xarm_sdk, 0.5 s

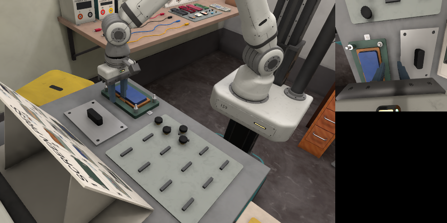R 520 -277 62, 0 0 -100, 100 -5 0, 34. Camera 943 222 544, -63 -44 -63, -64 76 11
arm.set_servo_cartesian([520.1, -277.2, 62.2, -179.9, 0.2, 87.3])
arm.set_gripper_position(263)

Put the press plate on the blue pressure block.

arm.set_servo_cartesian([601.8, -282.4, 58.2, -180.0, 0.0, 86.6])
arm.set_gripper_position(248)
